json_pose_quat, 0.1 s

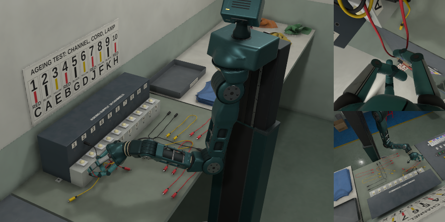R 446 -347 917, 77 -42 -49, 37 91 -19, 28, tips 0 30 106, 16 9 152, -16 9 152. Base. Camera 1235 698 2009, -64 -55 -53, -66 75 3
{"arm": {"position": [0.446, -0.347, 0.917], "rotation": [0.473, 0.120, 0.855, -0.178], "gripper": 0.028, "thumb": [0.000, 0.030, 0.106], "index": [0.016, 0.009, 0.152], "middle": [-0.016, 0.009, 0.152]}, "base": [0.000, 0.000, 0.000]}

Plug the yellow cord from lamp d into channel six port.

{"arm": {"position": [0.448, -0.350, 0.917], "rotation": [0.554, 0.227, 0.795, -0.092], "gripper": 0.027, "index": [0.016, 0.009, 0.151]}}
